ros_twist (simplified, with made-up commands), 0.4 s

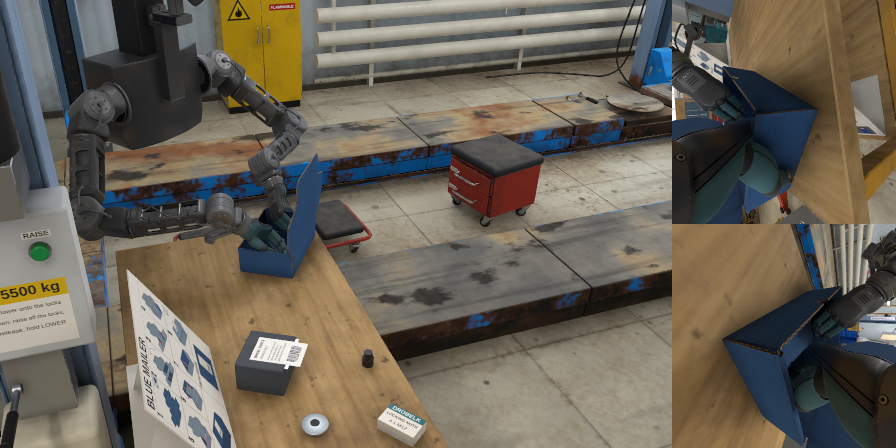R 607 -132 862, 76 6 -65, -32 90 -29, 0, tips 8 58 117, 21 57 125, 3 63 127, -13 54 122. L 524 67 846, 60 41 -68, -33 91 26, 4, tips 18 -43 122, 21 -63 125, 5 -60 124, -12 -56 121. Base. Camera 1613 -1297 1879, -49 71 -51, 82 57 1

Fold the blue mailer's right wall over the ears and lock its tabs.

right_twist: {linear: {x: -0.002, y: 0.000, z: 0.000}, angular: {x: 0.03, y: 0.02, z: 0.01}}
right_gripper: {position: 0.000}
right_thumb: {thumb_x: -0.002, thumb_y: 0.005, thumb_z: -0.001}
right_index: {index_x: 0.000, index_y: 0.000, index_z: 0.000}
right_middle: {middle_x: 0.000, middle_y: 0.000, middle_z: 0.000}
right_ring: {ring_x: 0.000, ring_y: 0.000, ring_z: 0.000}
left_twist: {linear: {x: 0.000, y: 0.000, z: 0.000}, angular: {x: 0.00, y: 0.00, z: 0.00}}
left_gripper: {position: 0.000}
left_thumb: {thumb_x: 0.000, thumb_y: 0.000, thumb_z: 0.000}
left_index: {index_x: 0.000, index_y: 0.000, index_z: 0.000}
left_middle: {middle_x: 0.000, middle_y: 0.000, middle_z: 0.000}
left_ring: {ring_x: 0.000, ring_y: 0.000, ring_z: 0.000}
cmd_vel: {linear: {x: 0.000, y: 0.000}, angular: {z: 0.000}}
